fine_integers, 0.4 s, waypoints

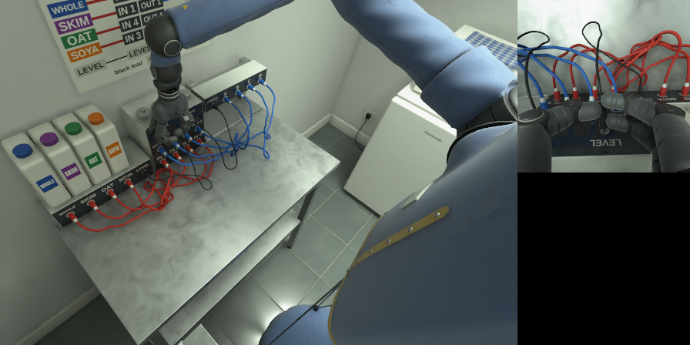R 831 -56 186, 8 -1 -100, 23 97 1, 2, tips 0 -15 158, 15 6 160, -15 14 160. Base. Camera 244 391 898, 31 -55 -77, -80 -59 10
83118,-5601,18649,3539,30401,-1,209,0,-1472,15821,1517,570,15981,-1517,1406,16038,0,0,0

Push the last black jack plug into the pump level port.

83236,-5762,18449,3496,30343,16,0,0,-1054,15563,1517,218,15763,-1517,928,15763,-1,3,3
